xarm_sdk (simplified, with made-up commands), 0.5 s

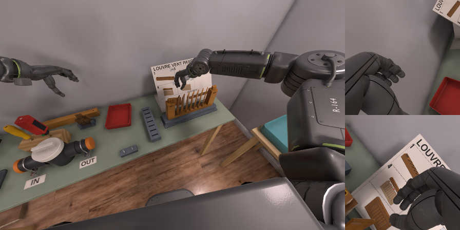R 611 -139 1039, 2 5 -100, 88 47 4, 13, tips 13 27 104, 20 52 105, 6 52 105, -8 34 56, -18 33 50. L 563 327 1141, 16 -8 -98, -89 42 -18, 66, tips 12 0 104, 18 -78 106, 3 -79 105, -11 -79 102, -23 -80 90. Base. Head -10 52. Camera 128 -12 1432, 60 -11 -79, -18 -98 0
right.set_servo_cartesian([611.0, -139.3, 1039.1, 177.7, -1.8, 118.4])
right.set_gripper_position(135)
right.move_thumb(12.7, 26.8, 104.1)
right.move_index(19.8, 52.3, 105.2)
right.move_middle(5.6, 52.0, 105.4)
right.move_ring(-8.0, 33.9, 55.8)
right.move_little(-17.8, 32.5, 50.1)
left.set_servo_cartesian([562.8, 327.4, 1141.0, -169.9, -0.2, -115.1])
left.set_gripper_position(695)
left.move_thumb(12.4, 0.0, 104.3)
left.move_index(17.9, -78.3, 105.6)
left.move_middle(3.1, -78.8, 105.3)
left.move_ring(-10.5, -79.3, 102.4)
left.move_little(-23.5, -79.6, 90.0)
base.move(0.0, 0.0, 0.0)
head.move(-10.1, 51.9)

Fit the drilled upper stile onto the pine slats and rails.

right.set_servo_cartesian([622.9, -143.9, 1040.4, 178.5, -1.7, 107.4])
right.set_gripper_position(136)
right.move_thumb(12.6, 26.7, 104.1)
right.move_index(19.9, 52.6, 105.8)
right.move_middle(5.5, 51.9, 105.4)
right.move_little(-17.3, 32.3, 49.6)
left.set_servo_cartesian([562.7, 327.3, 1141.0, -169.9, -0.2, -115.1])
left.set_gripper_position(694)
left.move_thumb(12.5, 0.8, 104.9)
left.move_middle(3.6, -79.3, 105.4)
left.move_ring(-10.1, -79.0, 102.4)
left.move_little(-23.5, -79.8, 89.9)
